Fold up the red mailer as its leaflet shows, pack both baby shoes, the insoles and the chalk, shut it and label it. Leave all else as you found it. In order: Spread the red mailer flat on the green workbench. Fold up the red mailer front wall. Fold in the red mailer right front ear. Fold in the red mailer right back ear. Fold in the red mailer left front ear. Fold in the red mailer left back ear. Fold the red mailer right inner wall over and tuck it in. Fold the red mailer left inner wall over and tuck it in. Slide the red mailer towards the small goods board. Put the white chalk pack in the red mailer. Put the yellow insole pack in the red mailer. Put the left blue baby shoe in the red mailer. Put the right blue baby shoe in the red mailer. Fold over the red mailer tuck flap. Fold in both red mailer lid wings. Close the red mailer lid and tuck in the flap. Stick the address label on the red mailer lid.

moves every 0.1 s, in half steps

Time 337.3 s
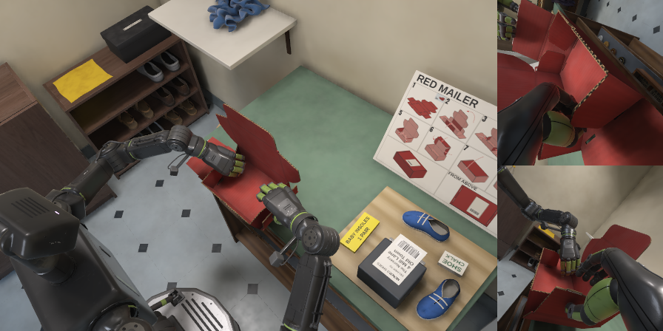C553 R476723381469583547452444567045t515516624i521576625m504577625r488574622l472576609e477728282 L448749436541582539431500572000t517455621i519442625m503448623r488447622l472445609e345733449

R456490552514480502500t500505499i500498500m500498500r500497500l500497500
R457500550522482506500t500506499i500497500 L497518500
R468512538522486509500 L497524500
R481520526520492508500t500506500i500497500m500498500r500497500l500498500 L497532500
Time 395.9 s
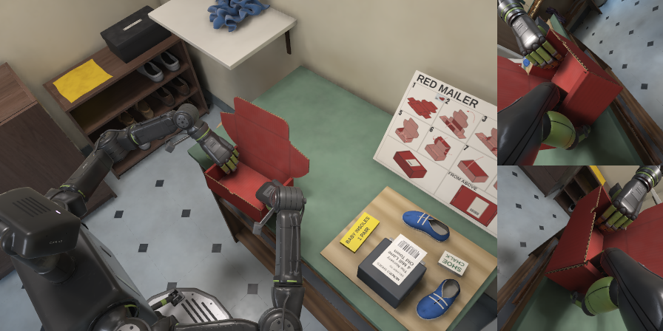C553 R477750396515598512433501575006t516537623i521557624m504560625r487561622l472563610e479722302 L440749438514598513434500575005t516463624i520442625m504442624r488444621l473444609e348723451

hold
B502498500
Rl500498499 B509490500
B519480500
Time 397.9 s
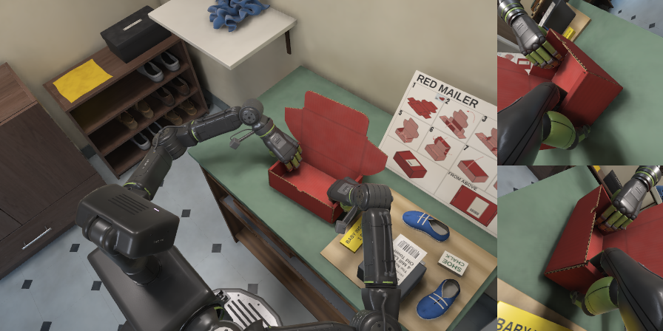C553 R527750392515598512434501575006t516537623i521557625m504560625r487561622l472563610e529722298 L490749434514598513434500575005t516463624i520442625m504442624r488444621l473444609e398723447

hold
hold
Rr500498499
R499498499500500500500t500505499i500498500r500499500l500499500 Lt500496499i500504499
R499498499t500499500i500499500m500499500r499500500l500499500 Lt500501500i500501500
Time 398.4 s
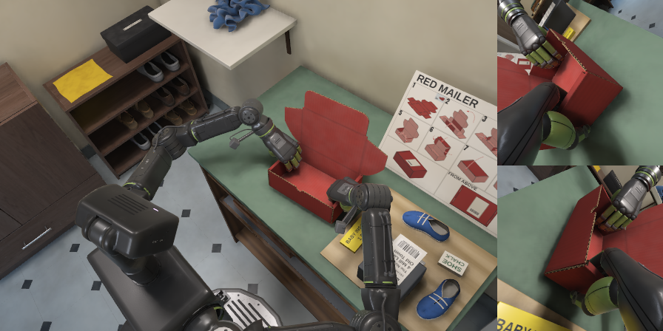C553 R527750392515598512434501575006t516537623i521557625m504560625r488562622l472563610e529722298 L490749434514598513434500575005t516463624i520442625m504442624r488444621l473444609e398723447

Rt500498500i500502500m500502500r500503500l500502500 Lt500502500i500498500m500498500r500498500l500498500
Rt500498500m500503500l500503500 Lt500503500i500497500m500496500r500496500l500496500
Ri500502500
Rm500501500 Lm500498500
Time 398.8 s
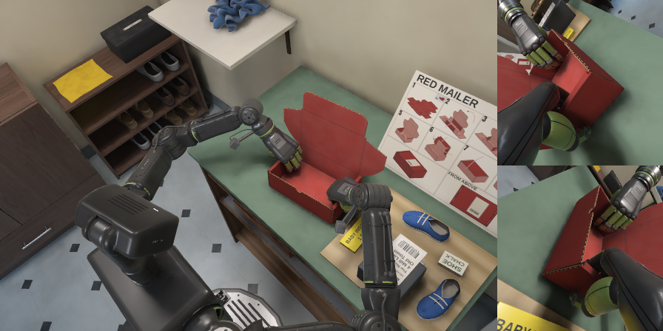C553 R527750392515598512434501575011t516534624i521559625m504563625r488564622l472565610e529722298 L490749434514598513434500575012t516466624i520439625m504439624r488441621l473441609e398723447

Rm500499500 Lt500502500r500496500l500494500
Rt500498500i500502500m500499500r500499500l500501500 Lm500499501l500494500
Rt500495500i500506500m500503500r500502500l500503500 Lt499505501i500497500m500496501r500495500l500493500
Rt500495500 Li500496500
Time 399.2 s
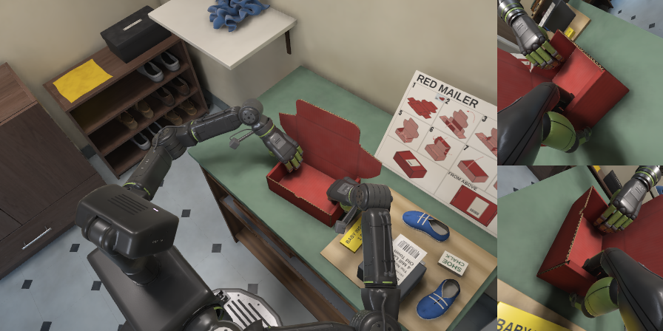C553 R527750392515598512434501575014t515533624i521561625m504562625r488564622l473567610e529722298 L490749434514598513434500575015t516468624i521438625m504437625r488437621l473435609e398723447

Rt500496501 Lr500497500
Lt500502500l500499500
Rt500496500i500503500m500503500r500502500l500503499 Lt500504500i500497500m500497500r500497500l500497500
hold
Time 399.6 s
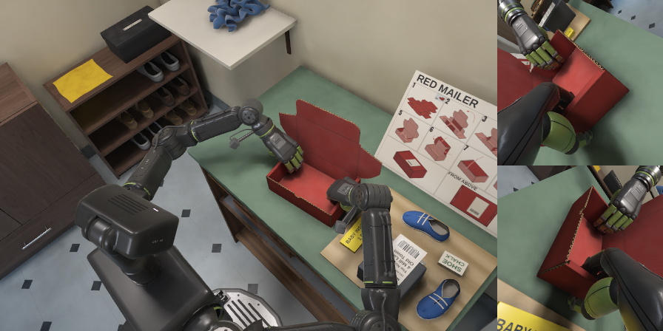C553 R527750392515598512434501575024t515527624i521566625m504567625r488567622l473570609e529722298 L490749434514598513434500575025t515473625i521433625m504434625r488433621l473431609e398723447

Rt500497500
hold
Rt500497500i500503500m500503500r500503500l500503500 Lt500503500i500497500m500497500r500497500l500497500
hold
hold
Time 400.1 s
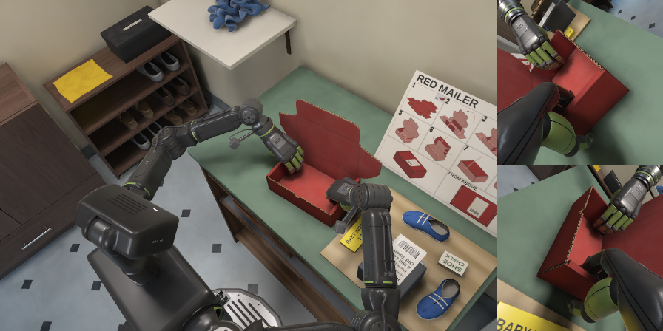C553 R527750392515598512434501575032t515523624i521570625m504570625r488571622l473574609e529722298 L490749434514598513434500575032t515477625i521430625m504430625r488429621l473427609e398723447

hold
R499480499t500499500i500501500r500501500 L499478499t500501500i500499500m500499500r500499500l500499500
R499450499 L499442499
R499430499m500501500 L496416499500498500500t500501500m500499500
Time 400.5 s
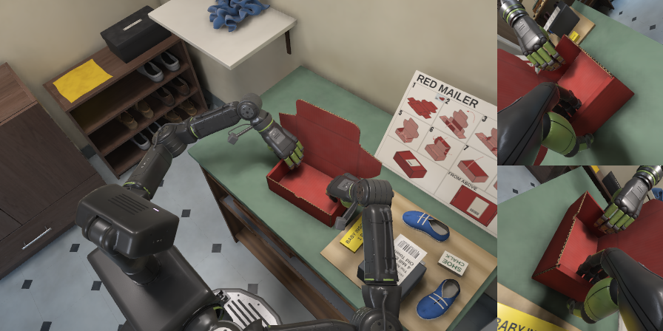C553 R527745392515598512434501575033t515523624i521571625m504571625r488572622l473574609e529720299 L490743434514598512434500575034t515477625i521429625m504429625r487428621l473426609e399720448

R499424499 L489412501499494499500
R499424499t500499500r500501500l500501500 L476432502494486497500
R497424500 L461462507490474496500
R496442499 L451486509487468496500
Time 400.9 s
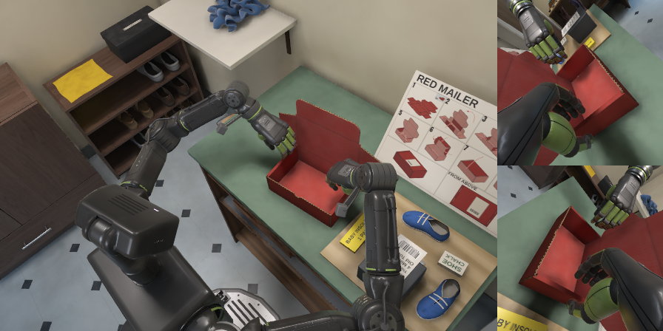C553 R527727392515598512434501575034t515522624i521571625m504572625r488573622l473575609e530712303 L483729436515598509424506564034t515478624i521428625m504428625r487428621l473426609e395715449

R496472499 L447494508487466496500
L448496507488466495500
R501498499 L449496508488466495500e424498503
L448498507486466495500i500501500m500501500
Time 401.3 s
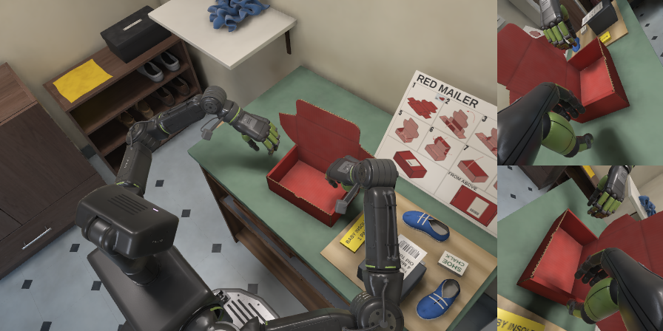C553 R527726392515598512434501575034t515522624i521571625m504572625r488573622l473575609e530710304 L472728437517598504410514541034t515478625i521428625m504428625r487428621l473426609e378716451

L448496507486466495500
L448496507487468496500t500499500r500501500
L449496508487468496500
L451496506488466495500
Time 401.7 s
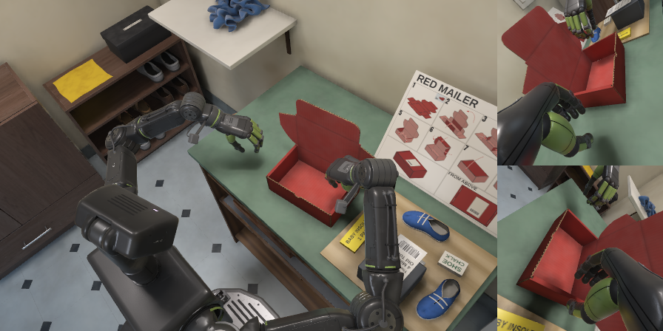C553 R527726392515598512434501575034t515522624i521571625m504572625r488573622l473575609e530710304 L462728439520598499404520519033t515477624i521429625m504429625r488429621l473426609e361716449

L449496505488466495500
L448494507486466495500l499501500
L448496507486466495500
L449496505487468496500i500501500m500501500l500501500
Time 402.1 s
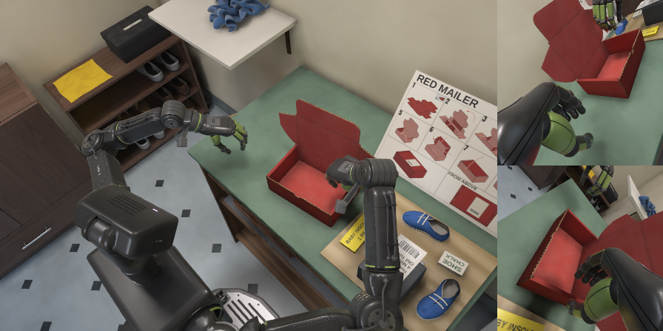C553 R527726392515598512434501575034t515522624i521571625m504572625r488573622l473575609e530710304 L450727441525597495404525488033t515477624i521429625m504429625r488429621l472427609e345712443

L449496505488468495500
L461496505490474496500
L482496502496488499500
hold
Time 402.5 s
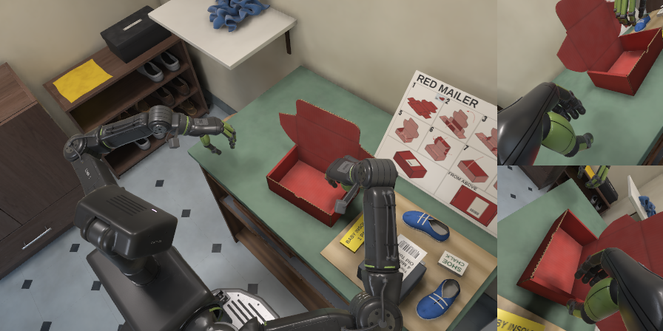C553 R527726392515598512434501575034t515522624i521571625m504572625r488573622l473575609e530710304 L443727442529596493407526472032t515477625i521430625m504430625r488429621l473427609e334708437

hold
L500498497
hold
hold
R500498494
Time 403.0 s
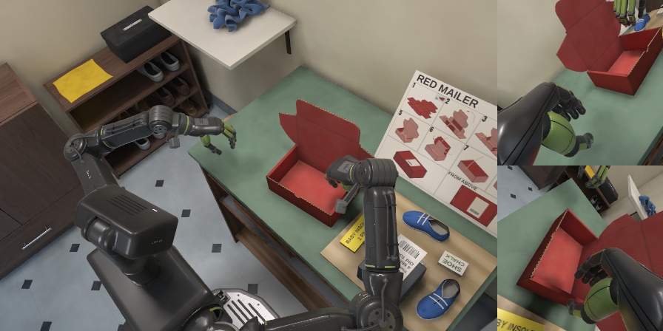C553 R527726392515598512434501575034t515522624i521571625m504572625r488573622l473575609e530710304 L443727442528596493407526473032t515477625i521430625m504430625r488429621l473427609e334708437

hold
hold
hold
L498498496 B500496500
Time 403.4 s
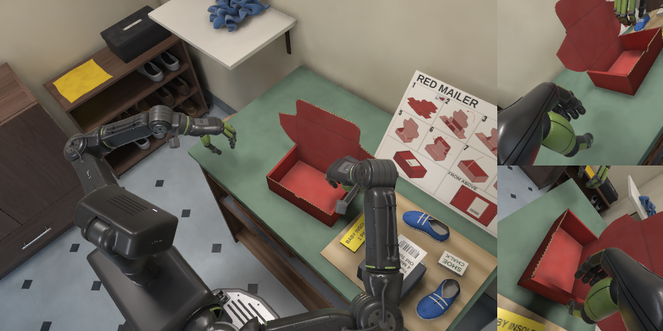C553 R527726392515598512434501575034t515522624i521571625m504572625r488573622l473575609e530710304 L443727442528596493407526473032t515477625i521430625m504430625r488429621l473427609e334708437

B500483500
L503496494 B500469500
B500461500
B500463499
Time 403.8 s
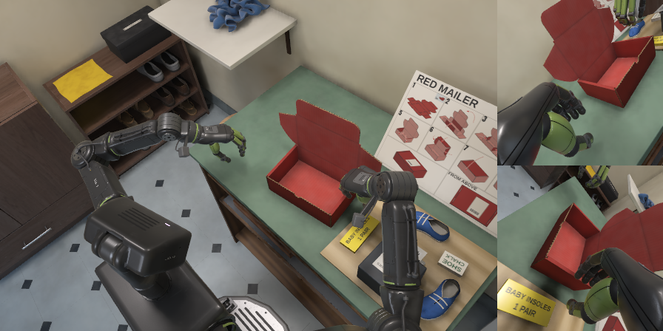C553 R535726383515598512434501575035t515522624i521571625m504572625r488573622l473575609e537710294 L451727433528596493407526473032t515477625i521430625m504430625r488429621l473427609e342709429

B500474500
hold
hold
hold
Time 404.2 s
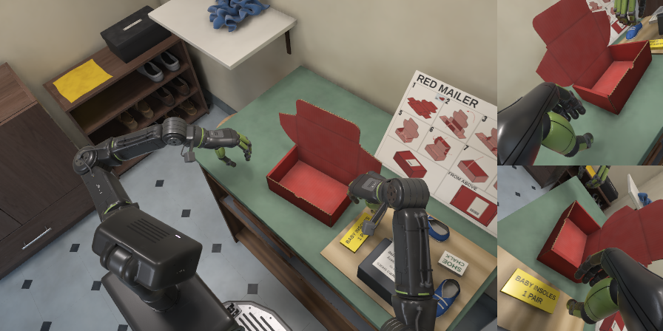C553 R539726379515598512434501575035t515522624i521571625m504572625r488573622l473575609e542710290 L455727429528596493407526472032t515477625i521430625m504430625r488429621l473427609e346708423

hold
hold
R504498493
hold
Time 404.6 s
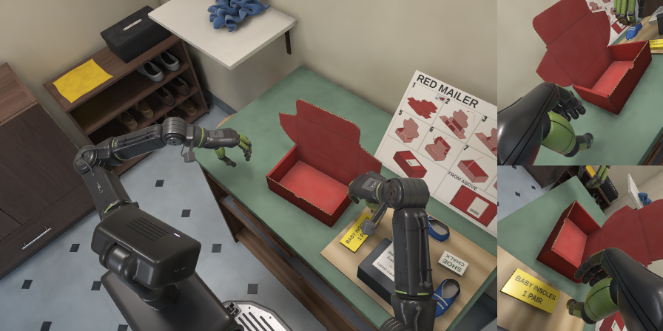C553 R539726378515598512434501575035t515522624i521571625m504572625r488573622l473575609e541710290 L455727428528596494407526473032t515477625i521430625m504430625r488429621l473427609e346708424

hold
hold
hold
R518500486501514501500t500499500i500502500m500501500r500501500l500501500
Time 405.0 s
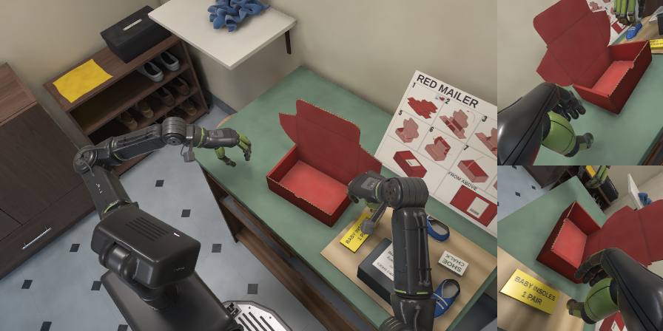C553 R539726378515598512435501576035t515522624i521571625m504572625r488573622l473575609e541710290 L455727428528596493407526473032t515477625i521430625m504430625r488429621l473427609e346708424

R534502477500528503500t500498500m500502500l500502500
R541502473500534503500
R543502474500534503500t500498500i499502500m500502500r500502500l500502500
R541504475500534503500
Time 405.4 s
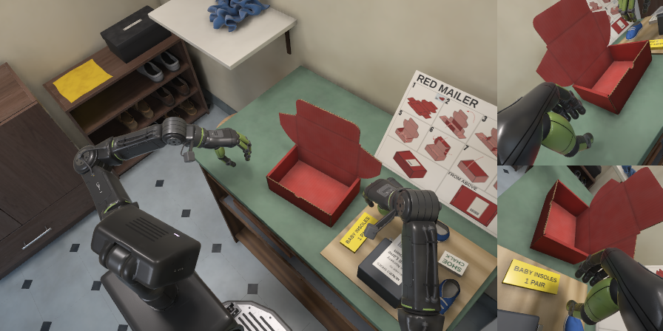C553 R547726374515598508453500588038t515520624i521574625m504574625r488574622l473577609e542711283 L455727428528596493407526473032t515477624i521430625m504430625r488429621l473427609e346708424

R541504475500534503500t500498500i500502500m500502500r500502500
R540502474500534503500l500501500
R540502474500534503500t500498500i500502500m500502500r500502499l500502500
R541502475500534503500
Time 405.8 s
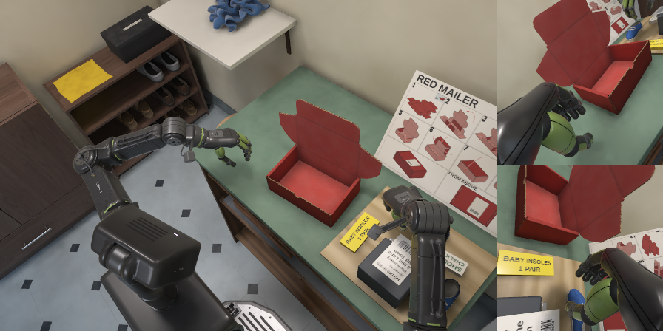C553 R558728368515599504481499598043t515518624i521576625m504576625r488576622l473579609e543711277 L455727428528596493407526473032t515477625i521430625m504430625r488429621l473427609e346708424

R541502475501534501500t500498500i500502500m500502500r500502500
R541502475501534501500
R540502474500534503500t500498500i500502500r500502500l500502500
R540502474500532503500m500501500r500501500e499494480
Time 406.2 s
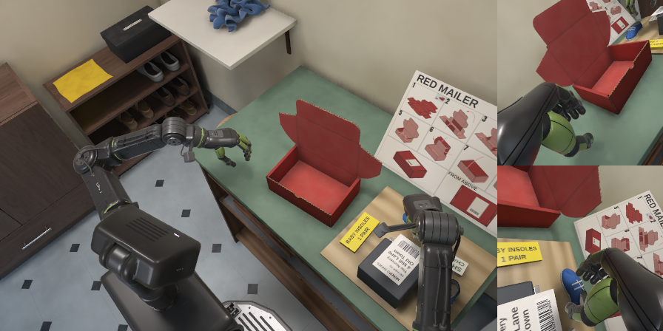C553 R566729363513599501504498600046t514516624i521578625m504578625r488578622l473580609e543711272 L455727428528596493407526473032t515477625i521430625m504430625r488429621l473427609e346708424

R541502475500532503500t501498500m500502500r500501500e499492483
R540502477500534503500r500501500e499492486
R541504475500534503500t500498500i500502500r500502500l499502500
R541502475500534500500
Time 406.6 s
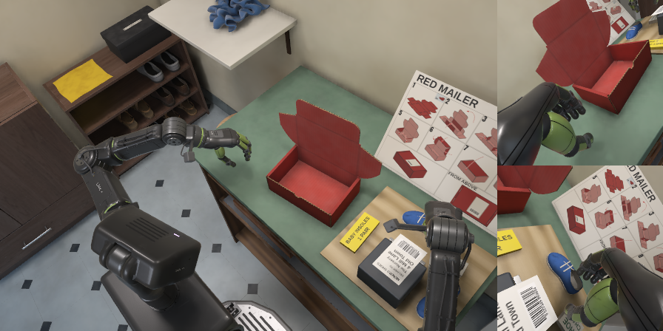C553 R575730358511599498530499596049t515515624i521579625m504580625r487580622l473581609e542710269 L455727428528596493407526473032t515477625i521430625m504430625r488429621l473427609e346708424

R540500477500534500500t500498500m500502500r500502500l500502500
R540502477500534503500
R541502475500534503500t500498500i500502500r500502500l500502500
R541502475500532503500r500501500
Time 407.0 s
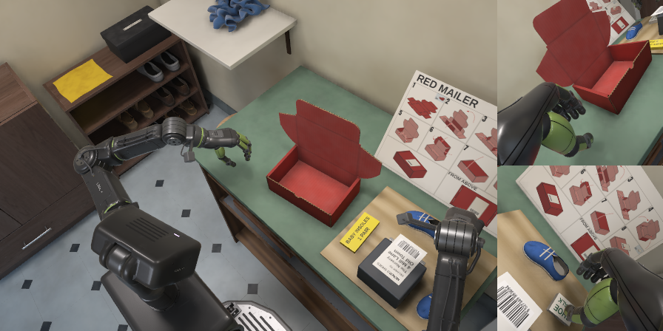C553 R585730352508600495556499583053t515513624i521581625m504581625r487582622l473584609e542709268 L455727428528596493407526473032t515477625i521430625m504430625r488429621l473427609e346708424

R539502476500530503500
R522502485500520500500
hold
R499498499500500500500
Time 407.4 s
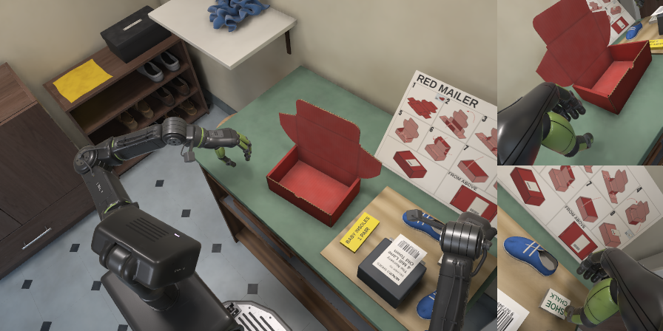C553 R590731350507600494566500575054t515512624i521582625m504581625r487582622l472585609e542709268 L455727428528596493407526473032t515477624i521430625m504430625r488429621l473427609e346708424

hold
hold
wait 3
R499498501
hold
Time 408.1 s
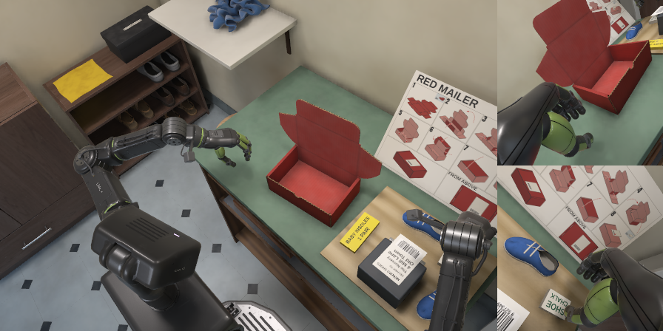C553 R589731350506600494565500576054t515512624i521582625m504581625r487582622l472585609e542709268 L455727428528596493407526473032t515477625i521430625m504430625r488429621l473427609e346708424

hold
hold
R487530491500494500500
R477562484500488500500
R484576485500490500500
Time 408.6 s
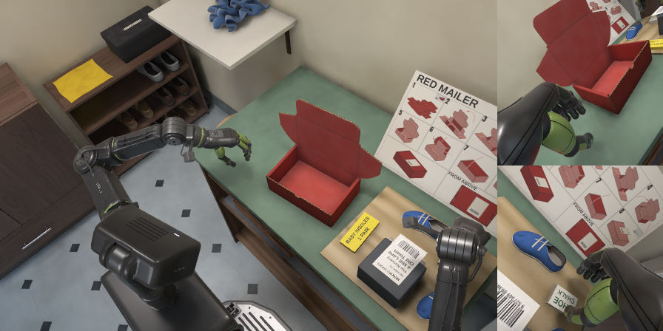C553 R587738349507600494562500579054t515512624i521582625m504581625r487582622l472585609e542713264 L455727428528596493407526473032t515477625i521430625m504430625r488429621l473427609e346708424

R491572492
R496558496
R499538499
R500516500
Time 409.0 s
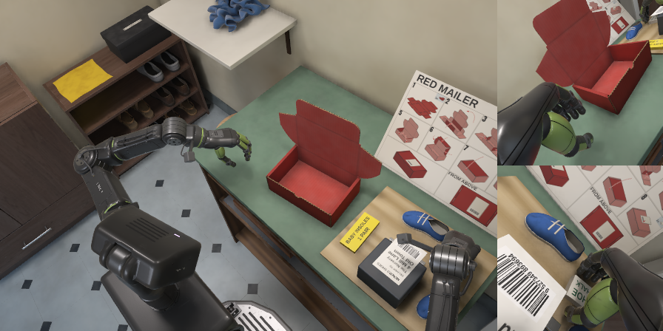C553 R586750348507600495560500580054t515512624i521582625m504581625r487582622l472585609e541718261 L455727428528596493407526473032t515477625i521430625m504430625r488429621l473427609e346708424

hold
R499498499
Rt500501500r500498500l500497500
Rt500506500i500497500m500499500
Rt500502500m500498500r500498500
Rt500505500
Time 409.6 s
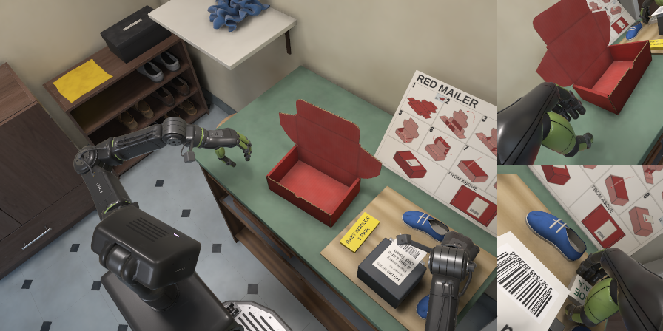C553 R586752348507600495560500580050t515515624i521580625m504581625r487581622l473582609e541718261 L455727428528596493407526473032t515477625i521430625m504430625r488429621l473427609e346708424

Rt500502500i500497500m500496500r500497500l500497500
Rt500504500i500498500m500499500r500497500
Rt500500501i500498500m500498500
Rt500504500i500498500
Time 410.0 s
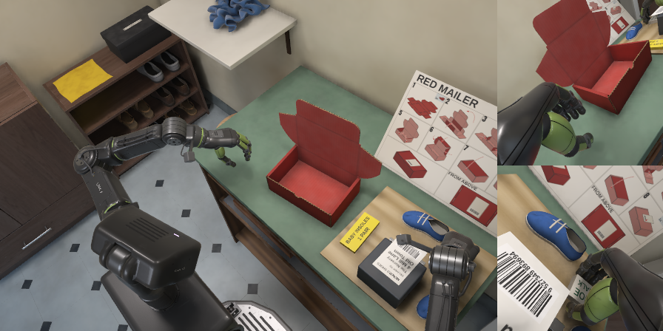C553 R586752348507600495560500580045t515518624i521578625m504578625r488578622l473579609e541718261 L455727428528596493407526473032t515477625i521430625m504430625r488429621l473427609e346708424

Rt500501500i500497500m500496500r500497500l500497500
Rt500504499i500498500m500499500
Rt499500500i500498500m500498500
Rt500505500
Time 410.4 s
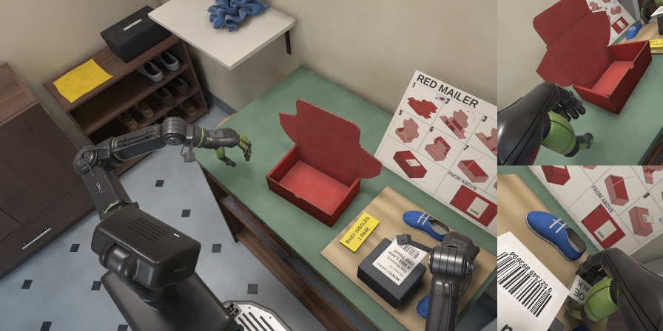C553 R586752348507600495560500580040t515520624i521575625m504575625r488575622l473577609e541718261 L455727428528596493407526473032t515477624i521430625m504430625r488429621l473427609e346708424

Rt501509499i500496500m500498500
Rt501513498i500494500m500497500r500496500l500496500
Ri500493499m500497499
Ri500492499r500496500
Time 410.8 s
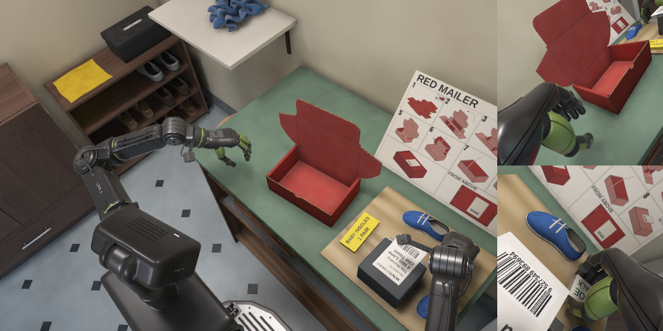C553 R586752348507600495560500580036t515523624i521574625m504574625r487573622l473573609e541718261 L455727428528596493407526473032t515477625i521430625m504430625r488429621l473427609e346708424

Rt501513497i500490498m500495499r500498499l500497500
Rr500498499
Rt500514497
Rr500499500
R499492499
R499470499e501482499
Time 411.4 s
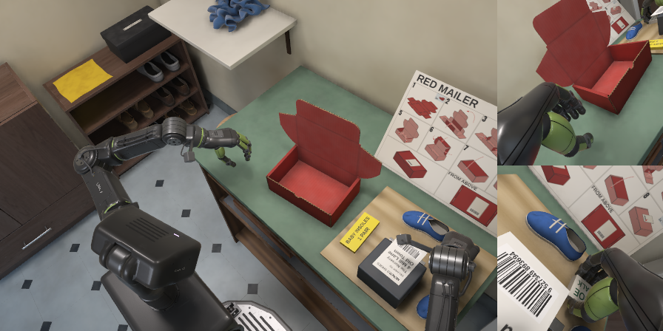C553 R586751348507600495560500580035t515523624i521574625m504573625r487573622l473571609e541718261 L455727428528596493407526473032t515477625i521430625m504430625r488429621l473427609e346708424

R499442499
R499416499
R499408499
R499438499
